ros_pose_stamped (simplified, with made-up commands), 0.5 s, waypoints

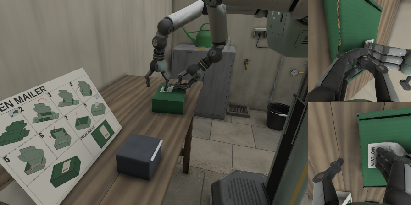R 650 -15 93, 6 1 -100, -100 0 -6, 82, tips 0 -51 145, 23 49 146, 0 49 146, -23 49 146. L 527 -16 101, 70 8 -70, 71 1 71, 0, tips 0 2 142, 23 11 140, 0 -8 149, -23 10 140. Base. Camera 441 958 460, 21 -88 -43, -97 -22 -1
right_pose: {position: {x: 0.6505, y: -0.0151, z: 0.0929}, orientation: {x: -0.708, y: 0.706, z: -0.017, w: 0.023}}
right_gripper: {position: 0.0815}
right_thumb: {thumb_x: 0.0000, thumb_y: -0.0506, thumb_z: 0.1452}
right_index: {index_x: 0.0230, index_y: 0.0486, index_z: 0.1460}
right_middle: {middle_x: 0.0000, middle_y: 0.0486, middle_z: 0.1462}
right_ring: {ring_x: -0.0230, ring_y: 0.0493, ring_z: 0.1463}
left_pose: {position: {x: 0.5272, y: -0.0161, z: 0.1011}, orientation: {x: 0.637, y: 0.668, z: 0.296, w: 0.245}}
left_gripper: {position: 0.0000}
left_thumb: {thumb_x: 0.0000, thumb_y: 0.0019, thumb_z: 0.1424}
left_index: {index_x: 0.0230, index_y: 0.0107, index_z: 0.1401}
left_middle: {middle_x: 0.0000, middle_y: -0.0085, middle_z: 0.1485}
left_ring: {ring_x: -0.0230, ring_y: 0.0099, ring_z: 0.1397}
base: {forward: 0.0000, left: 0.0000, turn_left: 0.000}

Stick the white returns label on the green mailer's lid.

right_pose: {position: {x: 0.6493, y: -0.0151, z: 0.0818}, orientation: {x: -0.708, y: 0.705, z: -0.021, w: 0.027}}
right_gripper: {position: 0.0835}
right_thumb: {thumb_x: 0.0000, thumb_y: -0.0509, thumb_z: 0.1451}
right_index: {index_x: 0.0230, index_y: 0.0499, index_z: 0.1468}
right_middle: {middle_x: 0.0000, middle_y: 0.0501, middle_z: 0.1469}
right_ring: {ring_x: -0.0230, ring_y: 0.0496, ring_z: 0.1466}
left_pose: {position: {x: 0.5317, y: -0.0164, z: 0.1057}, orientation: {x: 0.637, y: 0.668, z: 0.296, w: 0.244}}
left_thumb: {thumb_x: 0.0000, thumb_y: 0.0030, thumb_z: 0.1424}
left_index: {index_x: 0.0230, index_y: 0.0092, index_z: 0.1401}
left_middle: {middle_x: 0.0000, middle_y: -0.0096, middle_z: 0.1485}
left_ring: {ring_x: -0.0230, ring_y: 0.0084, ring_z: 0.1398}
base: {forward: -0.0001, left: -0.0001, turn_left: 0.000}
